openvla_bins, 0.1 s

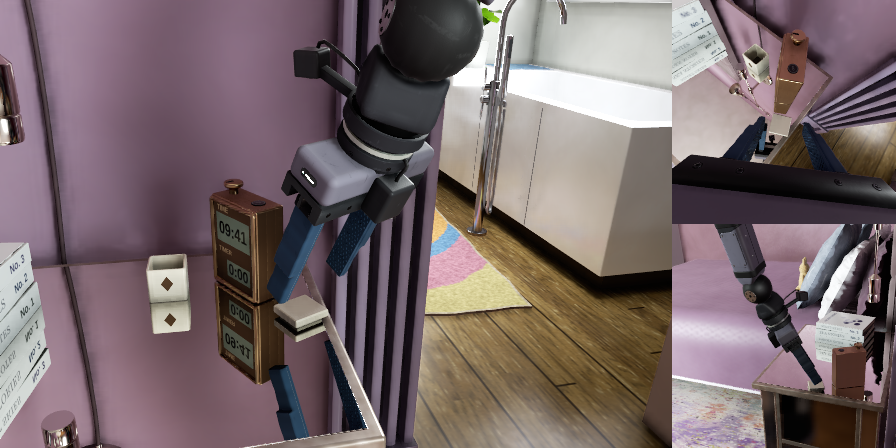R -25 50 571, -33 68 65, 71 -27 65, 70. Camera 310, 3 -93 -37

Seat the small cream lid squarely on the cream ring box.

127 133 129 129 132 135 139
